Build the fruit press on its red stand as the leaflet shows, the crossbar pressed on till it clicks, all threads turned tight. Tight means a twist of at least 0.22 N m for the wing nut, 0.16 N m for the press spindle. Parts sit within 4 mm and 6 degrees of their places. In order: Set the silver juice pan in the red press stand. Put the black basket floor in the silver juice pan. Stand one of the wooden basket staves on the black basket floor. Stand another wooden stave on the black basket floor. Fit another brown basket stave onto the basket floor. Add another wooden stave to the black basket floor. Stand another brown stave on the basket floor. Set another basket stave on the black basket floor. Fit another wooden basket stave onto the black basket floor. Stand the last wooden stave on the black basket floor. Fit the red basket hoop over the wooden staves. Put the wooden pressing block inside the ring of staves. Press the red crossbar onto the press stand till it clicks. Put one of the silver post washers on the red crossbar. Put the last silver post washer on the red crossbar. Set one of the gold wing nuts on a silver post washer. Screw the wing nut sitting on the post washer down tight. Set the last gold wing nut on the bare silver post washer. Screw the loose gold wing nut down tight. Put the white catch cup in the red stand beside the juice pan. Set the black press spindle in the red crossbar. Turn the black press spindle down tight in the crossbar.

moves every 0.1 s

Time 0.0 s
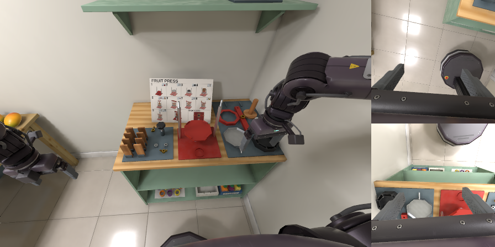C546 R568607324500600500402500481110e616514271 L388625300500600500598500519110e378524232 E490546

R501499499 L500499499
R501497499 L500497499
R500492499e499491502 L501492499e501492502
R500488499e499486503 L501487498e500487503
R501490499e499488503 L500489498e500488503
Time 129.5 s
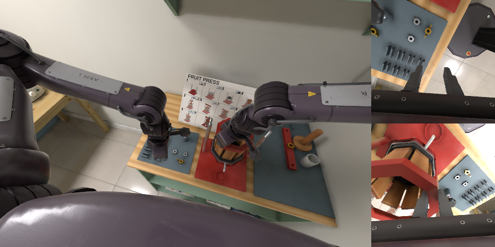C554 R538625317487597522413500450017e610527276 L480637309500600500506500400040e414536312 E511554

R501500499
hold
hold
R501500499501500499500
R503501499
R502505499
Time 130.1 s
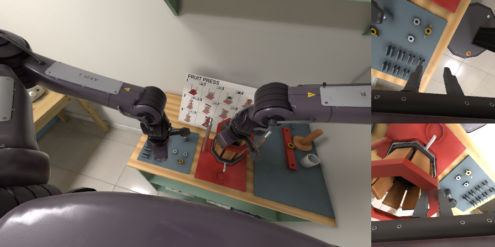C554 R539626317487597523413500450017e610528275 L480637309500600500506500400040e414536312 E511554

R501508499
R500510499
R500510498
R500509498
R499508498
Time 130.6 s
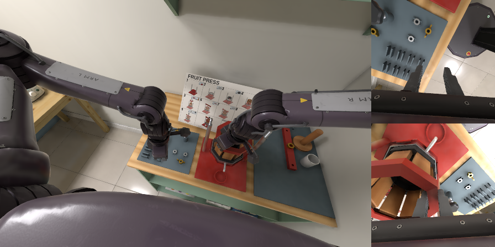C554 R539632317487597523413500450017e610531277 L480637309500600500506500400040e414536312 E511554

hold
R500500499
hold
hold
R500500499500501500514
hold
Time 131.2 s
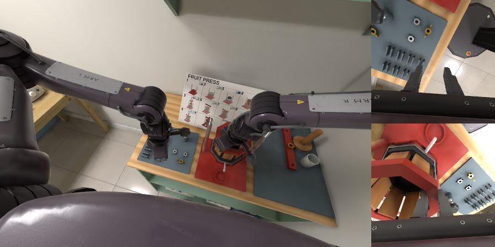C554 R539633317487597523413500451017e610532278 L480637309500600500506500400040e414536312 E511554

hold
hold
hold
hold
hold
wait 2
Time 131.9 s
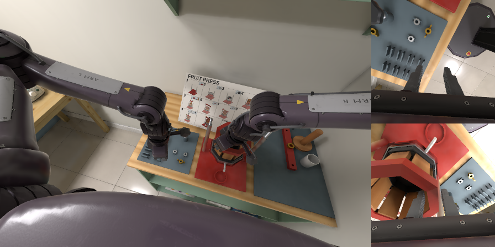C554 R539633317488597523413500451031e609532278 L480637309500600500506500400040e414536312 E511554

R504481496500501500523e504489492
R510464494500503500500e510480482
R525460500500506500500e518483472
R541466510500509500500e522491467
R551478521500510500500e521498470
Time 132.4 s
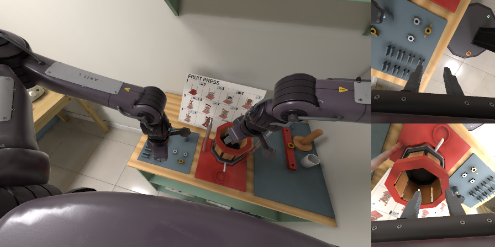C554 R550617319490596524409500459053e617525266 L480637309500600500506500400040e414536313 E511554

R556491527500510500500e516503477
R557499528500510500500
R557501526500510499500
R558504521500511499500
R559506516500511500500e507508490
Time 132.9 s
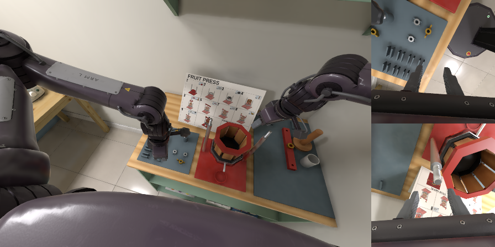C554 R581616333494597525403500478054e624529255 L480637309500600500506500400040e414536312 E511554

R560509512500510500500e508513490
R561511508501510499500e508516490
R561514503501511499500
R560514502500511499500
R560514501500510499500
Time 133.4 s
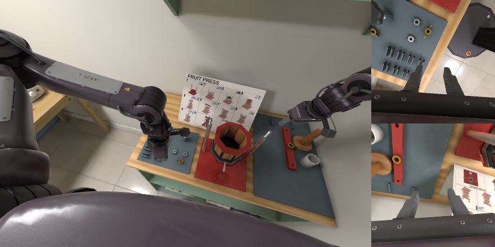C554 R615623338499597526400500497054e628536249 L480637309500600500506500400040e414536313 E511554

R560514500500510500500
R560515500500511500500
R560515501500511499500
R560515501501510499500
R557516501501510499500e494518520
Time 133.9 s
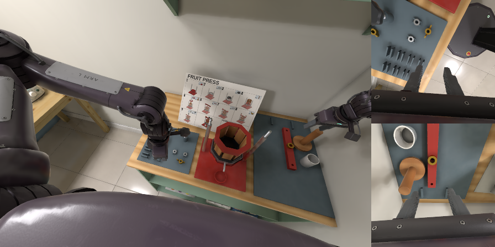C554 R649632338504597525401500517054e628541251 L480637309500600500506500400040e414536312 E511554

R547518502500509499500e492520525
R534519502500507499500e488517526
R517511502e491509518
hold
hold
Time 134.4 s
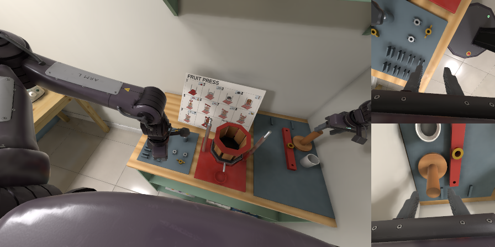C554 R665640339507597524404500527054e625548259 L480637309500600500506500400040e413536312 E511554

hold
hold
hold
hold
R498499499
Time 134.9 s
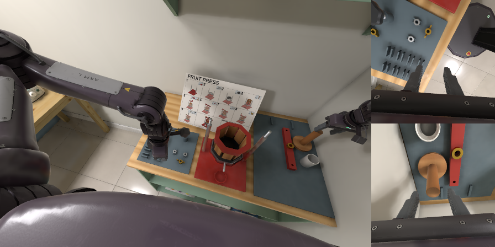C554 R665640340507597525404501527054e625548259 L480637309500600500506500400040e414536312 E511554

hold
hold
hold
hold
R499506501
R499514502
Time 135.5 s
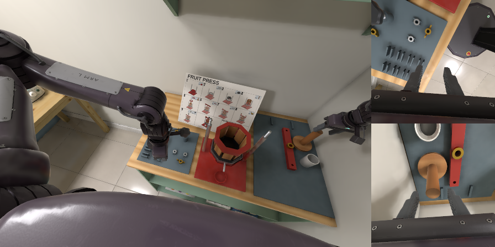C554 R666642340508597525404501527054e625549260 L480637309500600500506500400040e414536313 E511554

R500519503
R500519504
R500516502
R499511501
R498505500
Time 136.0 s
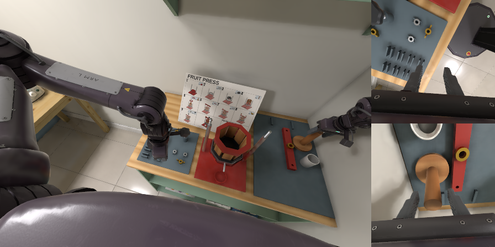C554 R666652342507597525404501527054e621555266 L480637309500600500506500400040e414536312 E511554

R499500499500501500500
hold
R498498498500500500466
hold
hold
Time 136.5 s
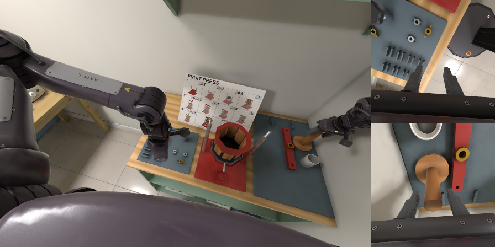C554 R666652342507597524404500527046e621556266 L480637309500600500506500400040e414536312 E511554

hold
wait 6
R498498498
hold
hold
R498480498500499500500
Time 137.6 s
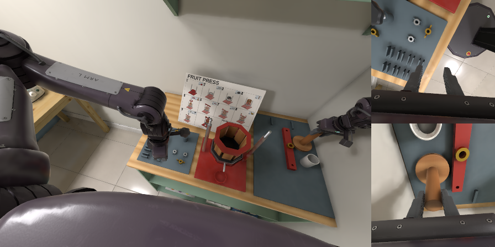C554 R666651342507597524404500527031e621555266 L480637309500600500506500400040e414536312 E511554

R495461498500497500500
R487448498501495500500
R477443498501494500500
R465446499500494500500e505472486
R455454501499493500500e503477487
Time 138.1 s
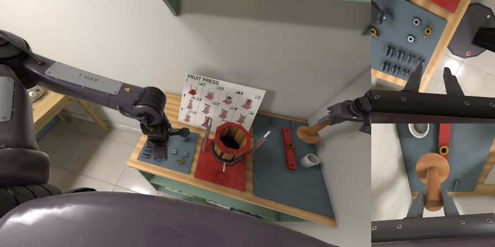C554 R655624342505597525401501517031e626541256 L480637309500600500506500400040e413536313 E511554

R447464501500493500500e502484490
R442471501500493501500e501489493
R439474500500493501500e499491499
R439474500500493501500e497490503
R439475500500493500500e495490507
